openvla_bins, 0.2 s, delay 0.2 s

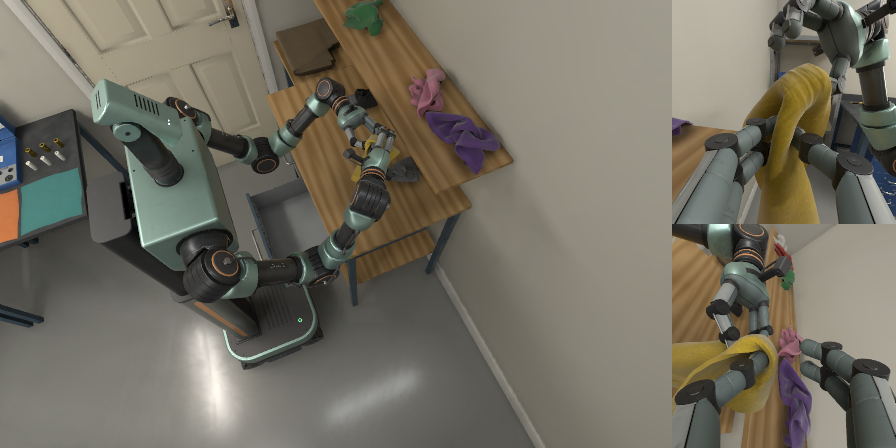R 112 -218 1003, 17 -71 68, 41 -58 -70, 31, tips 0 -25 145, 12 23 147, -12 23 146. L 106 -223 1083, 52 77 -38, -85 49 -18, 1, tips 0 12 146, 12 -8 148, -12 -5 148. Base. Camera 2148, -6 -44 -90

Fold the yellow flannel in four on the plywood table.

126 141 121 128 128 128 62 128 128 128 128 128 128 128 128 128 128 128 128 128 128 128 0 128 128 128 128 128 128 128 128 128 128 128 128
